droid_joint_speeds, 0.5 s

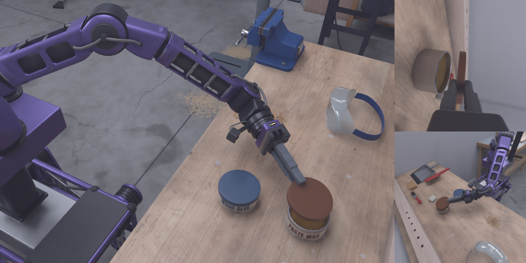R joints -37 63 -13 64 -84 58 34, 763 182 90, 79 -58 -22, 18 -12 98, 10. Torso joints 84. Camera 807 -361 746, -33 62 -71, 88 47 0

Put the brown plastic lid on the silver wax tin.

[0.01, 0.09, -0.01, -0.04, -0.01, -0.02, 0.06, 0.75, 0.000]
